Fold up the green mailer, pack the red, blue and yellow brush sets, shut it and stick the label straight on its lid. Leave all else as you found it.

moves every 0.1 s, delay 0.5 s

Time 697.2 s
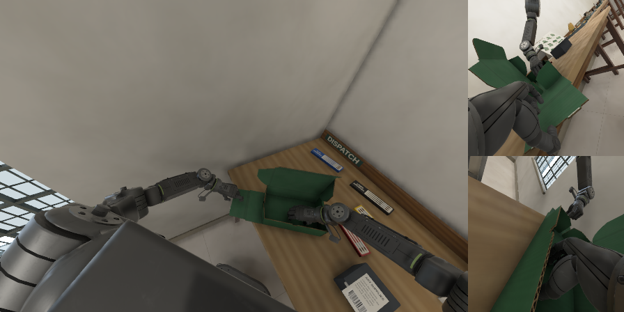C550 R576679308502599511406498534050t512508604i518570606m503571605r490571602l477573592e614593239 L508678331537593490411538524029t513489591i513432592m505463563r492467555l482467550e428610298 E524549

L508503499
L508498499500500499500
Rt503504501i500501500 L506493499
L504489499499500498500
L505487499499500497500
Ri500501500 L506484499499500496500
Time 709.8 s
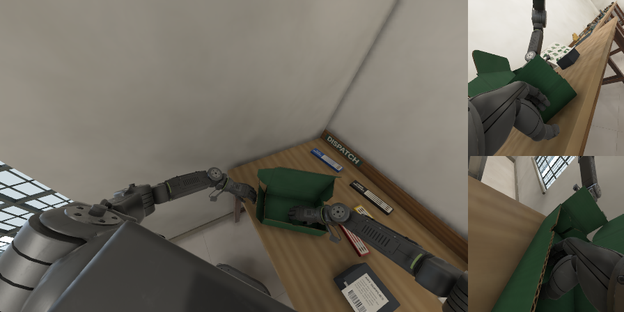C550 R576679307502599511406498534045t512510604i517567605m503567605r490571602l477573592e614593239 L523669326545588486416547526035t513485604i517437605m504437605r489436603l477434592e432610301 E524549

Rt501502501 L527501494500500499500m499498501
L522508495502500506500
Rt501501500 L517514496504500513500i500497500m500497501
Ri501504500 L513518497505500517500
L508521498505500518500m500494502
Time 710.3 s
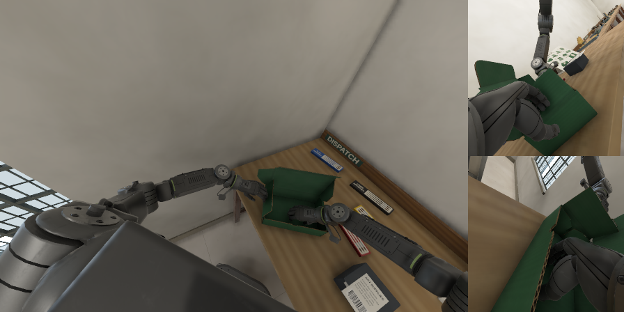C550 R576679307502599511406498534047t512508604i517566605m503569605r490571602l477573592e614593239 L534659324550585485418552525035t513485604i517437605m504437605r489436603l477434592e435609303 E524549

L504521499505500516500
L502516500i500501500
L500509500502500506500
Lm500502500
L500502501m500503499
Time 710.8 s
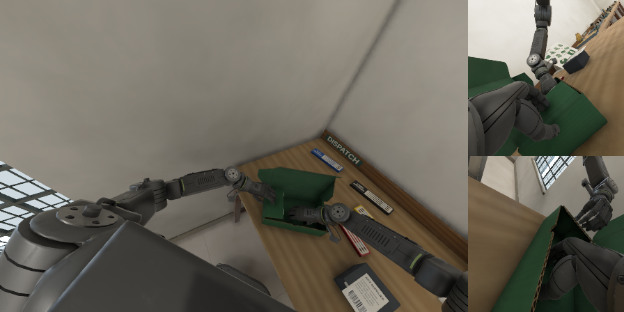C550 R576679308501599511406498534048t512508604i517566605m503570605r490571602l477573592e614593239 L542662322543589487415545526035t513485604i517436605m503438604r489436603l477434592e442609306 E524549

Li500501501
hold
Lm501502500
Li501502500
L500502500t500497501i500502500r500505500l500504500
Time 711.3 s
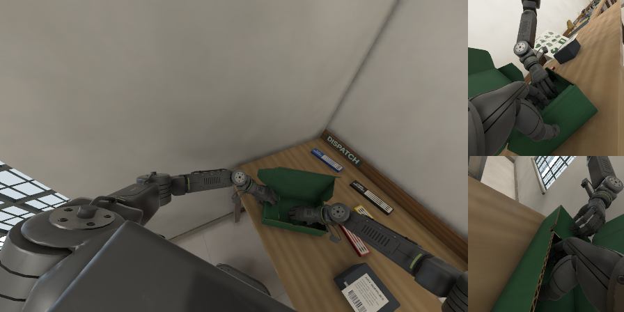C550 R576679308501599511406498534048t512508604i518566605m503570605r490571602l477573592e614593239 L542667322530595491409532528037t513485604i517436605m503433606r489436603l477434592e445607309 E524549

L500505502501500502500t500496501i500501500m500500499l500505500
L501509503501500504500t500498500i500502500m500501500l500505500
L502511504501500506500t500494498i500505499m500503499r500503500l500504500
L502512505502499507500r500502499
L500513504502499507500t500494499i500506499m500504500l500503500e509495507
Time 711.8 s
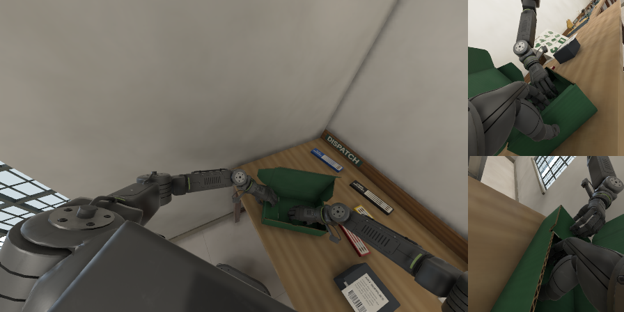C550 R576679308501599511406498534048t512508604i518566605m503570605r490571602l477573592e614593239 L542667322530595491409531528036t513485604i518436606m504436606r489436603l477434592e445607309 E524549

L499513503502499507500r500502499e508495506
L499513502502500507500t500496500i499505500r500501500
L499513501502500508500t500494499i499506499m500503499l500502500
L499511500502500507500t500493499i499507499m500504499r500501500l500502500
L499509500502500506500t500492498i500508498m500504499l500503500
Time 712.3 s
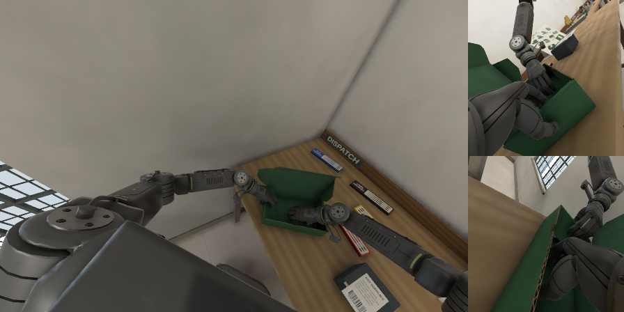C550 R576679308501599511406498534048t512508604i518566605m503570605r490571602l477573592e614593239 L542670323525596492408526528028t513479604i518438605m504438605r489441602l477441592e447607310 E524549

L498508500502500505500t500492498
L498509500501500505500t500491498i500508499m500504500r500501500
Lt500494499i500507499m500503500
R499507499500499501500 Lt499497500i500505500m500502500
Lt500499500i500505500m500502500
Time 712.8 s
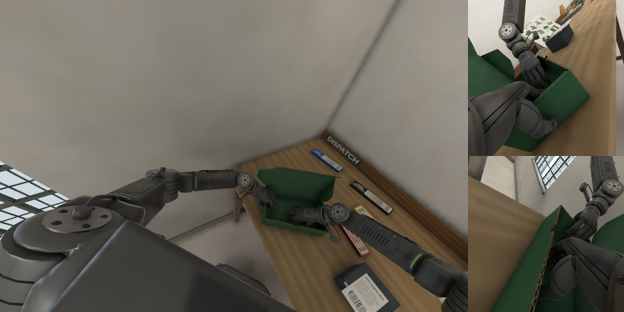C550 R576679308501599511406498534048t512508604i518566605m503570605r490571602l477573592e614594239 L542675324516599495406517529020t513475603i517442605m504442604r489442602l477443592e451605312 E524549

Lt500501500i500504500m500501500r500500501
Lt500501500i500504499
L497506501t500501500
Lt500502500i500503499m500501500r500502499l500499500
Li500503500
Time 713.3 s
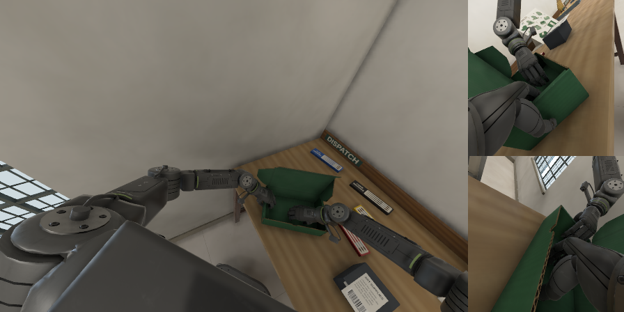C550 R576679308502599511406498534048t512509604i517567605m503570605r490571602l477573592e613594240 L542675324511599497405512529020t513474603i517441605m504442605r489442602l477445592e452604314 E524549

hold
Lt500498501i500499500m499500500r500501500
Li500500499r500501500
L496504500t500497501i500501500
Lt500496500i500501500m501500500r500501500
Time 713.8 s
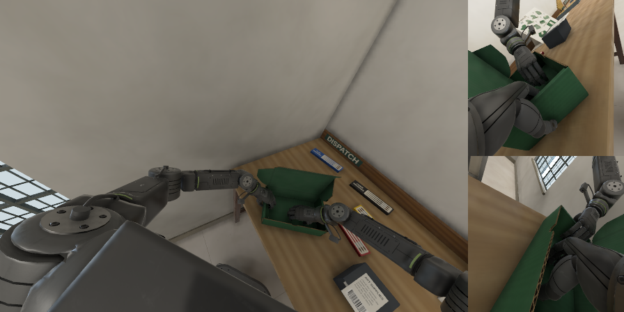C550 R576679308501599511406498533047t513509604i517567605m503570605r490571602l477573592e613594240 L542676324511599497405511529024t513477604i518440605m504440605r489442603l477445592e452605313 E524549

L496504500t500495500i500499500m501500500
L496504501t500495500r500501500
L496504501t501490497i500507499m500504499r501502499l500499500
Lt502476489i500517496m500509497r501505499
Lt504465480i499524493m500514496r501507498l500502500
L497504500t504466480i499525493l501504500
Li499524493
Ll501503500
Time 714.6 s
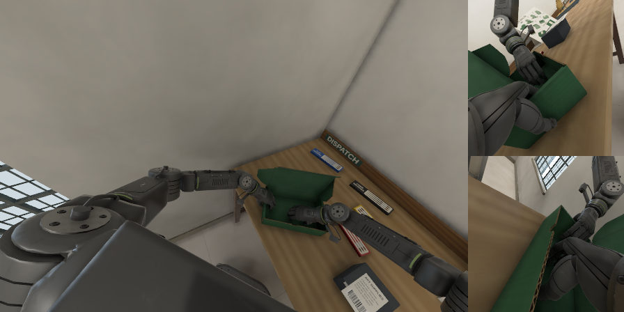C550 R576679308501599511406498533048t513509604i518567605m503570605r490571602l477573592e613594240 L541677324511599497405511529024t513473605i518436605m504437605r489439602l477443592e452605313 E524549

Ll500501500
Lt505470482i500518494m500508497r500504500
Lt505469482i500519494m500509498l500503499
Lr500504500l500501500
hold
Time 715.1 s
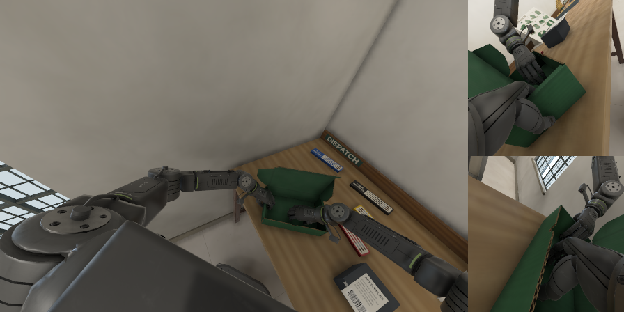C550 R576679308501599511406498533048t513508604i518567605m503570605r490571602l477573592e613594240 L541677324511599497405511529015t513469603i517441605m503441604r490442601l477444592e452605313 E524549

Lt505469481i499517494m501507498r500504499l500501500
hold
Lt505471482i498516494m500507498l500502500
hold
hold
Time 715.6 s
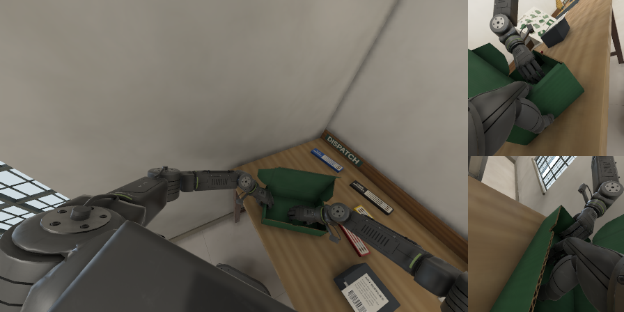C550 R576679308502599511406498533048t513508604i518566605m503570605r490571602l477573592e614594239 L540677324510599497405511529005t513465602i518447604m503447603r490446601l477446592e452605313 E524549

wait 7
Lt505471482m501506498r500503499
hold
hold
L502503499t505474485i501514495m500505498
L501505499t504478489i501511497m500503499
L501507499t503482491i500509497m500502499r501502500
L501509499t502484494i499508498
L501510499t502487495i499507498m500501500r500501500
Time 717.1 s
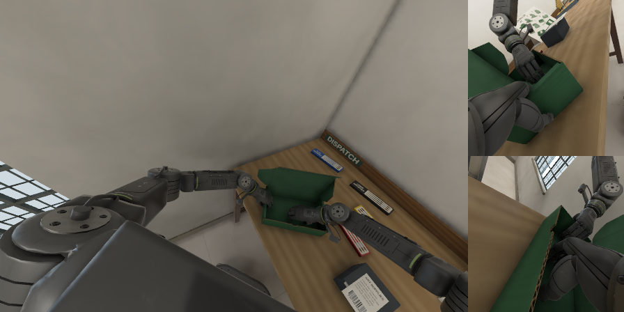C550 R576679308502599511406498533048t513507604i518566605m503570605r490571602l477573592e614594239 L540678324510599497405510529003t513464602i516448604m503448604r489448601l477447592e452605313 E524549

L501511499t502488495i500506498r500502499
L501512499t502486494r500501500
L501511499
L501512499t501487495r500500501
L501512499i499505499
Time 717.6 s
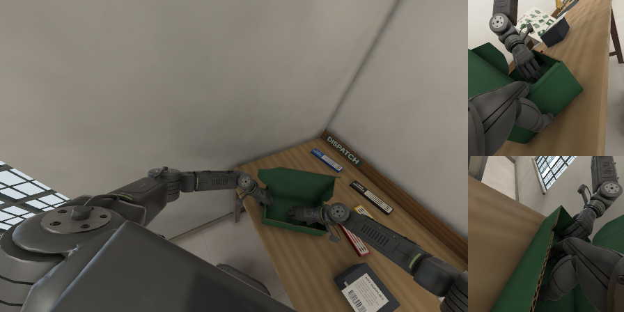C550 R576679308502599511406498533048t512507604i517566605m503570605r490571602l477573592e614594240 L540678325511599497405511529004t513464603i518447604m503447604r490448601l477447592e452605313 E524549

L501513499t501488495r500501500
L501514499m500501500
L501514499
L501515499
hold
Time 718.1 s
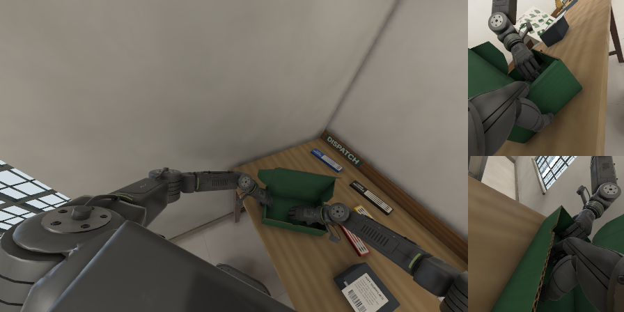C550 R576679308502599511406498533049t512507604i517567605m503570605r490571602l477573592e614594240 L540679325511599497405511529004t513464602i518447604m503447604r490447602l477447592e453606313 E524549

hold
hold
hold
Lt501488495r500501500
hold
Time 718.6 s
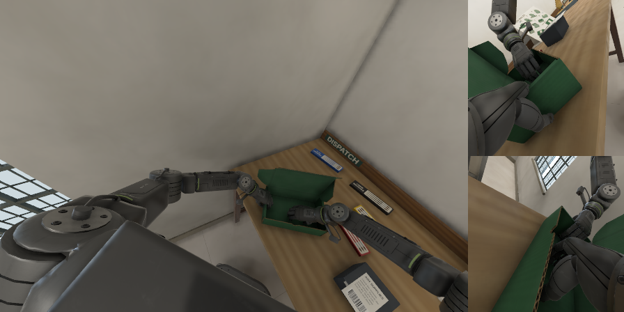C550 R577679308502599511406498533049t511507604i517567605m503570605r490571602l477573592e614594240 L541679325511599498405511529005t513464602i517447604m503447604r490448602l477447592e454606313 E524549

hold
L500508499t501494498i500502500
L500502499t500499500i500499500m500499500r500499500
L500497499t500501500l500499500
L500491499t500502500i500498500m500498500r500498500l500498500
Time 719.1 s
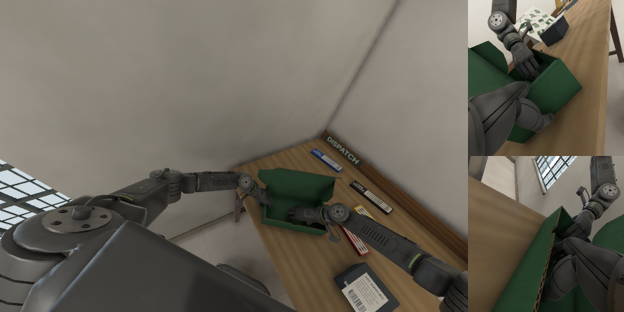C550 R576679308502599511406498533049t511507604i517567605m503570605r490571602l477573592e614594240 L541680325511599498405511529005t513465602i517447604m503447604r490448602l477447592e454606313 E524549

L501487499t500502500i500498500m500497500r500497500l500497500
L501481499t500502500i500497500m500497500r500497500l500496500
L500470499t500514501i500491501m500491501r500492500l500490500
L500458500t500522501i500485501m500486501r500489500l500489500e485480515
L500449500t500521501i500485501m500486501r500489500l500485500
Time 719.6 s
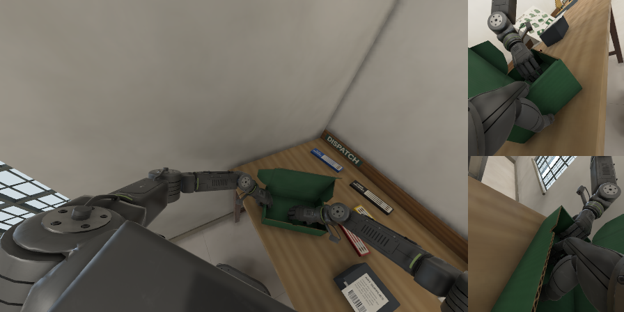C550 R576679308501599511406498533049t512508604i518568605m503570605r490571602l477573592e613594239 L540679324510599497405510529008t513466603i517446604m503446604r490447602l477447592e452606312 E524549

L500449500i500492500m500492500r500490500
L500462500i500498500
L500478499
Lt500501500
hold
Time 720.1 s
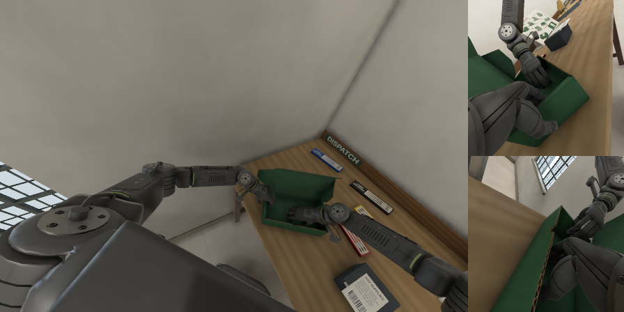C550 R576679307501599511406498533049t512508604i518568605m503570605r490571602l477573592e613593239 L540668324510599497405511529035t513482604i517434606m503434605r490437602l477436592e449602315 E524549

L500500500t500501500
hold
hold
hold
hold
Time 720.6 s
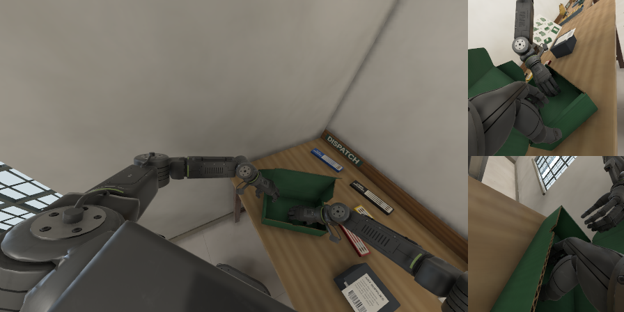C550 R576679307501599511406498533049t512508604i518568605m503570605r490571602l477573592e614593239 L540656324510599497405511529049t513491604i517429606m503429605r490429602l477427592e445596319 E524549

L500500501
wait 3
R500507499499500501500 L492498501496493501500
R500507499497500502500 L483496501492486501500
R500507499496500502500 L476494502489481502500
R500507499495500502500 L473493501487479502500
R500507499495500502500 L473492502487478502500
R500507499495500502500 L473493502486478502500
R500507499496500502500 L473494503485477501500
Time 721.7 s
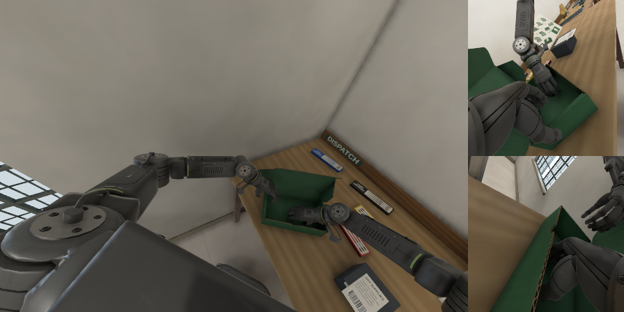C550 R576679307501599511406498533049t512508604i518568605m503570605r490571602l477573592e613593239 L539656324510599496404511527050t513492604i517429606m503429605r490429602l477427592e444596319 E524549

R500507499496500502500 L474494505485476500500
R500507499496500502500 L478495507486476499500
R500507499495500502500 L481497509487478498500
R500507498495500502500 L485498510487479496500
R500507498495500501500 L486499511488480496500
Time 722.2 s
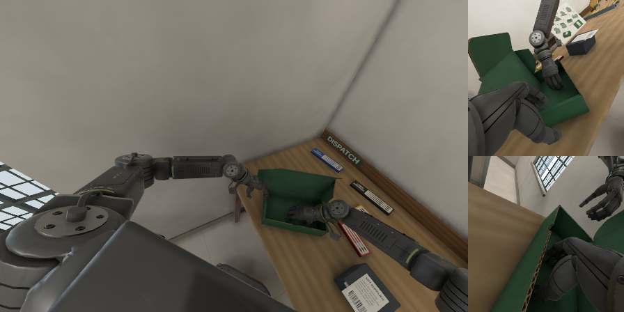C550 R576679307500600504406498533049t512508604i518568605m503570605r490571602l477573592e612594241 L529653325510598483401510498050t513492604i517429606m503429605r490429602l477427592e433594316 E524549

L488500512488479495500
L489500512489479495500
L491500513489479494500
L492501513489479493500
L495501514489479493500
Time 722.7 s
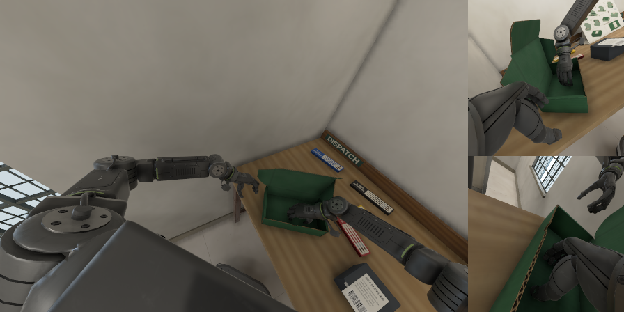C550 R576679308498600497406499533050t512507604i518569605m503570605r490571602l477573592e611594244 L520651328521592467408508462050t513492604i517429606m503429605r490429602l477427592e421591312 E524549

L497501514490480493500e495502494
L499501515491479492500e497505493
L503500516491477491500
L508500517492476490500
L513500518492475490500
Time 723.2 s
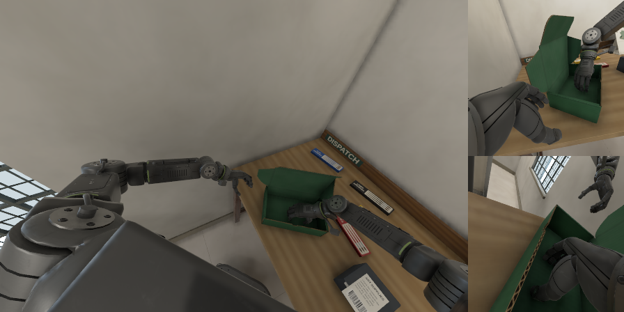C550 R576679308497600496406499533050t512507604i518568605m503569604r490571602l477573592e610594245 L517651332536585462421506439050t513492604i517429606m503429605r490429602l477427592e417591309 E524549

L518500519494475489500
L520500520495476490500
L520501524496478491500
L520502529497481492500
L521503536498487495500
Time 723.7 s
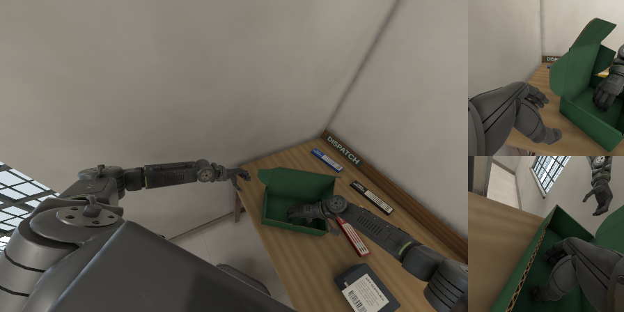C550 R576679308497600496406499533050t512507604i518568605m503569604r490571602l477573592e610594245 L518651338556575465443504418050t513492604i517429606m503429605r490429602l477427592e416594305 E524549

L524504539499492497500
L530503528
L534502513
L527500502
hold
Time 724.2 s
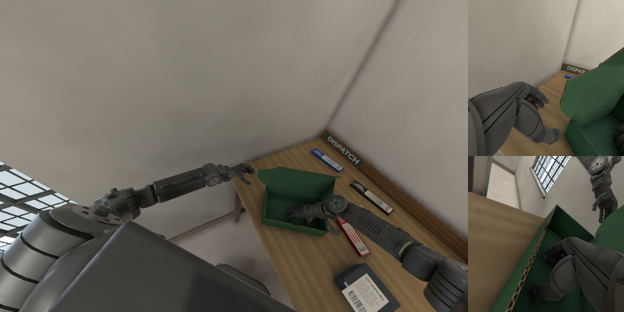C550 R576679308497600496406499533050t512507604i518569605m503569604r490571602l477573592e610594245 L526650348574564480471503404050t513492604i517429606m503429605r490429602l477427592e424609295 E524549

L507499499
hold
hold
hold
L498501491499500500500
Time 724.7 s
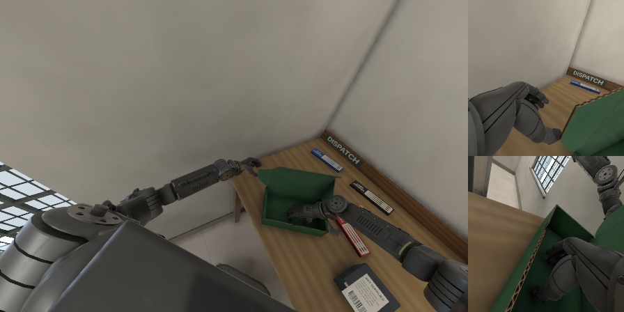C550 R576679308497600496406499533050t512507604i518569605m503569604r490571602l477573592e610594245 L537651357577561484478502403050t513492604i517429606m503429605r490429602l477427592e438613298 E524549

L497501482
L496502475
L497502473499501500500
L502502472
L508501473t499503500
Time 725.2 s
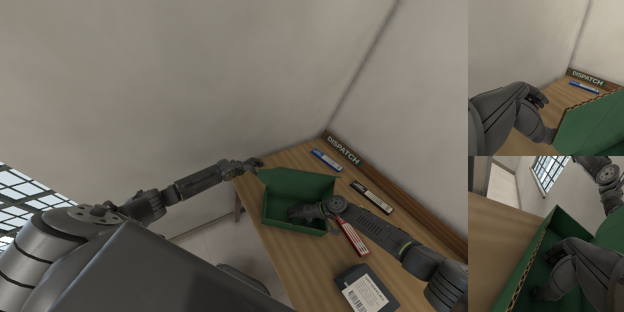C550 R576679308497600496406499533050t512507604i518569605m503569604r490571602l477573592e610594245 L539651357577562484478503402050t513492604i517429606m503429605r490429602l477427592e439614298 E524549

L515500476500500500500
L521500481t499507501
L526499487t499508501
L528500492t500509500
L522499496
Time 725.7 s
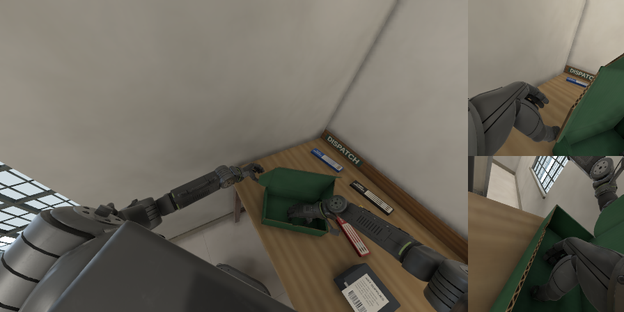C550 R576679308497600496406499533050t512507604i518569605m503569604r490571602l477573592e610594245 L538652347577561483477501403045t513487604i517429606m503429605r490429602l477427592e437618290 E524549

hold
Lt503503500
L503500499t504501500
Lt505500500
Lt505499500
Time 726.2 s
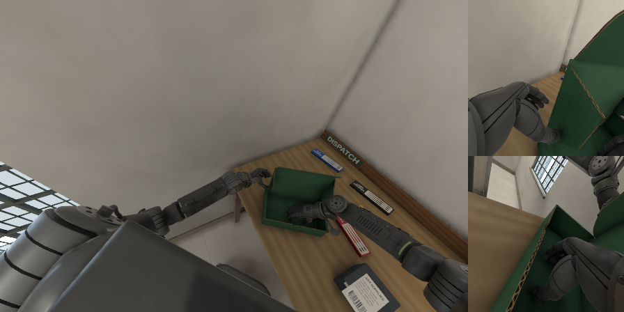C550 R576679308497600496406499533050t512507604i518569605m503569604r490571602l477573592e610594245 L546652342577561483478501403051t510493605i517429606m503429605r490429602l477427592e442621286 E524549

Lt505498501
Lt505497501
hold
Lt504496500
Lt504496500
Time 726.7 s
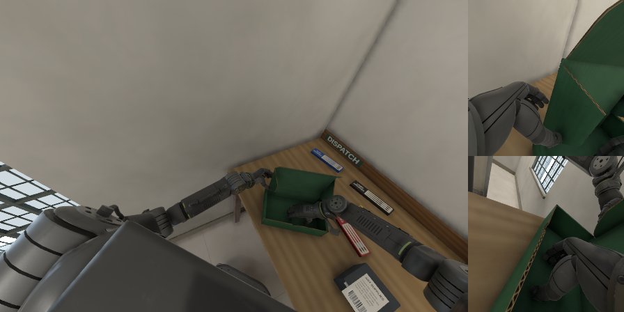C550 R576679308497600496406499533050t512507604i518569605m503569604r490571602l477573592e610594245 L548652341577561483477501403054t511496604i517429606m503429605r490429602l477427592e445622286 E524549

Lt502497500i501502500m500504500r500504500l500503500
L503499500t500495500i501504500m500505500r500505500l500504500
L504499500m500505500r500505500l500504500
L505499500i500504500m500505500r500505500l500504500
L505499499i500505500m500505500r500505500l500504500
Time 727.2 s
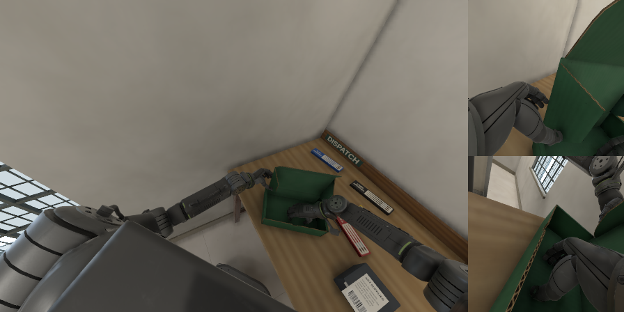C550 R576679308497600496406499533050t512507604i518569605m503569604r490571602l477573592e610594245 L548652341577561483477501403052t513494605i517429606m503429605r490429602l477427592e445622286 E524549

L505499499t501495500i500505500m500505500r500505500l500504500
L505498499i500506500m500505500r500505500l500504500e503500503
L505498500t502495500i500506500m500505500r500505500l500504500
L505498500t502495500i500507500m500505500r500505500l500504500
L505499499t503494500i500507500m500505500r500505500l500504500
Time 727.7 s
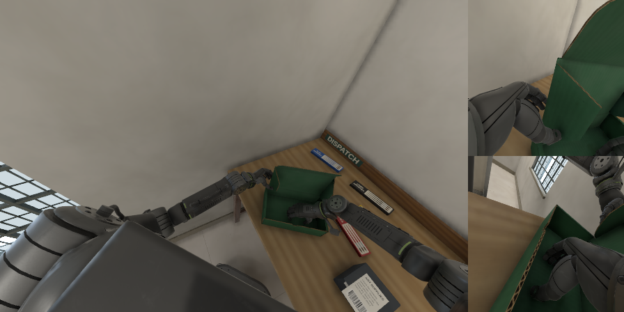C550 R576679308497600496406499533050t512507604i518569605m503569604r490571602l477573592e610594245 L549651341577561483477501403045t511492605i518434606m503436605r490436602l477433592e446622286 E524549

L505499499t503499500i500507500m500505500r500505500l500504500
L505498499i500507500m500505500r500505500l500505500
L505498499m500505500r500505500l500505500
Li500501499m500505500r500505500l500506500
L504499499m500505500r500505500l500506500
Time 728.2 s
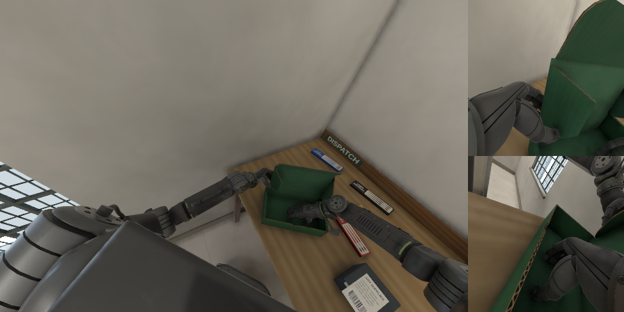C550 R576679308497600496406499533050t512507604i518569605m503569604r490571602l477573592e610594245 L550650341577561483477501403033t510489604i518443606m503443605r490443602l477439592e447622287 E524549

Lt503494500i500504499m500501499r500506500l500507500
Lt504482498i499510498m500503498r500502499l500507500
Lt505471494i499515495m501505497r500504499
Lt505468491i499516494m501507497r501505498
Lt503477493i499515493m501507497r501506498
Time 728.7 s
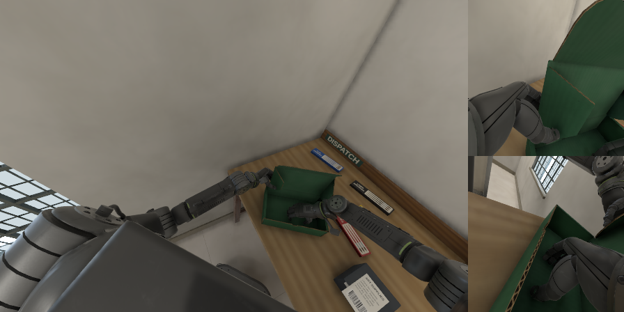C550 R576679308497600496406499533050t512507604i518569605m503569604r490571602l477573592e610594245 L552650341577561483477501403028t509490604i518449606m503450606r490450602l477446592e448622286 E524549

Lt501482493i498519492m500511496r501506497l501505500
L500499498499500500500t500486495i497518493m500510497l501506500
Lt500484494i497519493m500510497
Li498519492
Li498519491
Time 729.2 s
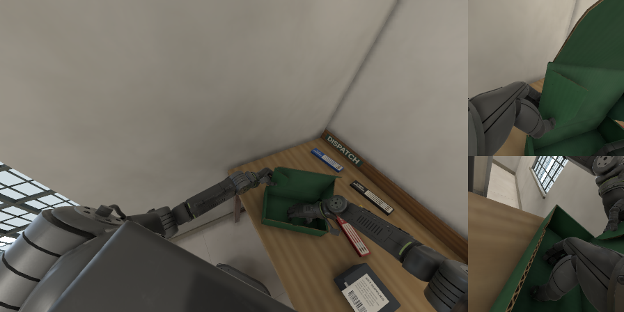C550 R576679308497600496406499533050t512507604i518569605m503569604r490571602l477573592e610594244 L552650341577561483478501403002t513470601i519455604m504454604r490455602l476454592e449622286 E524549

L501501498500500501500
hold
hold
hold
Lt500482493m503508496r500502500
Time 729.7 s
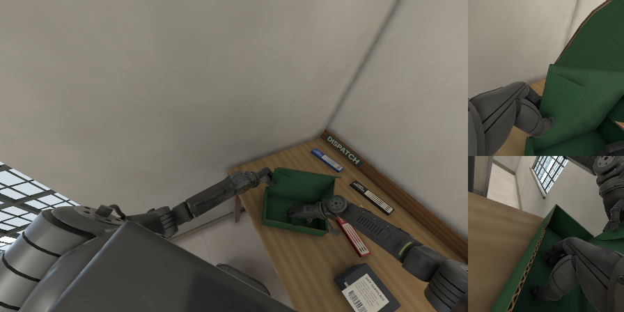C550 R576679307497600496406499533050t512506604i518569605m503569604r490571602l477573592e611594244 L552650341577561483478501402001t512471603i518459605m502458604r490457600l477460592e449622286 E524549

hold
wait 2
Lt499482493m497507496r500503499
hold
hold
Lr501504498
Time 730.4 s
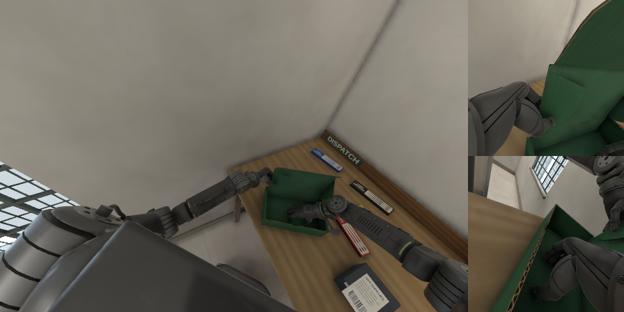C550 R576679308497600496406499533050t512506604i518569605m503569604r490571602l477573592e611594245 L552650341577562483478501402001t512472603i518459605m506458605r490458601l477460592e449622287 E524549

hold
hold
hold
hold
Lt499482493i498518490m502508495r500503499
